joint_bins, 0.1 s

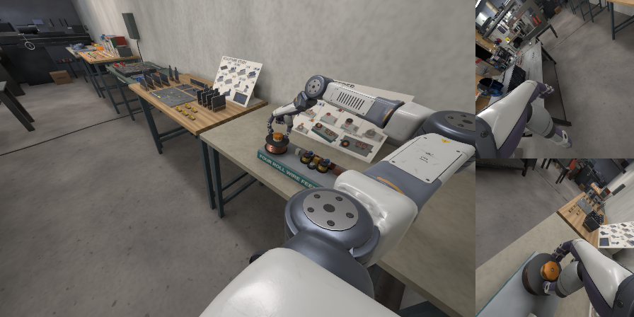R joints 78 119 -77 94 112 -58 -27, 317 -666 136, 0 0 -100, 100 -2 0, 52, tips 15 14 125, 24 80 125, 6 81 125, -10 40 66, -21 39 60. L joints 154 38 -110 51 108 -101 11, 515 366 574, 0 0 -100, -100 0 0, 96, tips 15 12 123, 21 -106 124, 4 -106 125, -13 -107 122, -28 -104 102. Torso joints 633. Base. Head -55 40. Camera 100 -69 505, 45 -63 -64, -81 -58 0

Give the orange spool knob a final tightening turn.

128 128 127 129 128 129 128 120 128 123 129 129 128 129 128 129 129 128 128 129 129 128 130 128 128 128 128 128 128 128 255 128 128 128 128 128 128 128 128 128 128 128 128 128 128 128 128 128 128 128 128 128
